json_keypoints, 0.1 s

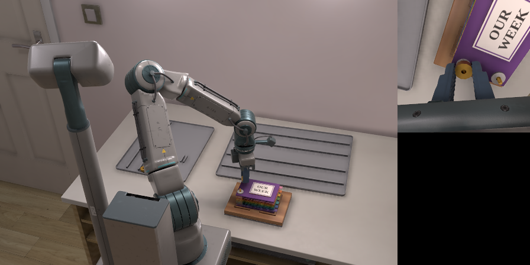R 406 -115 97, 0 1 -100, -91 -42 0, 22. Base. Camera -898 -452 1285, 75 28 -59, 31 -95 -6
{"arm": {"points": [406.2, -115.3, 216.8, 424.9, -105.9, 96.8, 387.2, -123.2, 96.7]}, "base": [0.0, 0.0, 0.000]}

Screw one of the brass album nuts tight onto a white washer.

{"arm": {"points": [407.3, -115.5, 214.7, 425.1, -107.8, 94.7, 389.1, -120.7, 94.6]}}
